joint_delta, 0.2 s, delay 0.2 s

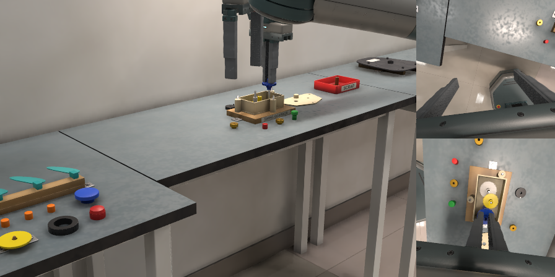R joints 95 32 -94 92 -86 88 -6, 654 -162 104, 0 -1 -100, 91 -40 1, 11. L joints 106 48 -88 108 104 -100 62, 559 259 229, 0 0 -100, 0 -100 0, 128. Torso joints 565. Camera 91 1384 491, 42 -85 -33, -90 -44 -1

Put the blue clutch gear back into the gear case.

R491501497502492492502489
